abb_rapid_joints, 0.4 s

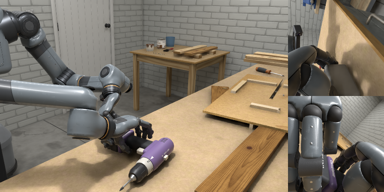R joints 72 -4 -60 34 120 -37 -74, 606 275 31, 9 46 -88, 5 88 47, 46, tips 12 14 123, 26 74 125, 6 80 125, -16 86 121. L joints -2 30 9 101 -111 65 77, 542 263 34, 63 7 -77, -14 99 -2, 79, tips 17 -1 125, 28 -98 125, 6 -96 125, -14 -43 57. Torso joints 699. Camera 1112 -258 448, -62 71 -34, 75 66 0
T_ROB_R: MoveAbsJ [71.6,-4.4,-59.6,33.6,120.3,-37.4,-73.6], vmax, fine, tool0;
T_ROB_R: g_MoveTo 46.4;
T_ROB_R: Set_thumb [11.8,14.0,123.0];
T_ROB_R: Set_index [26.0,74.2,124.9];
T_ROB_R: Set_middle [5.6,79.6,124.8];
T_ROB_R: Set_ring [-16.1,86.1,120.9];
T_ROB_L: MoveAbsJ [-2.4,29.7,8.9,101.0,-110.7,64.9,76.9], vmax, fine, tool0;
T_ROB_L: g_MoveTo 79.1;
T_ROB_L: Set_thumb [17.4,-1.5,125.2];
T_ROB_L: Set_index [28.3,-98.3,125.3];
T_ROB_L: Set_middle [5.6,-95.9,125.0];
T_ROB_L: Set_ring [-13.6,-43.2,56.5];
Set_torso [698.6];

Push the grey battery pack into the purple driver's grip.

T_ROB_R: MoveAbsJ [72.1,-4.1,-60.8,32.9,122.3,-37.2,-75.9], vmax, fine, tool0;
T_ROB_R: g_MoveTo 85.1;
T_ROB_R: Set_thumb [18.2,-7.9,122.0];
T_ROB_R: Set_index [28.3,97.5,124.0];
T_ROB_R: Set_middle [5.6,101.6,123.9];
T_ROB_R: Set_ring [-18.4,106.1,120.0];
T_ROB_L: MoveAbsJ [-5.2,31.2,10.9,107.8,-110.3,67.3,81.1], vmax, fine, tool0;
T_ROB_L: g_MoveTo 96.0;
T_ROB_L: Set_thumb [17.4,13.2,122.2];
T_ROB_L: Set_index [29.4,-106.8,123.3];
T_ROB_L: Set_middle [5.6,-106.9,125.0];
T_ROB_L: Set_ring [-13.6,-42.2,61.5];
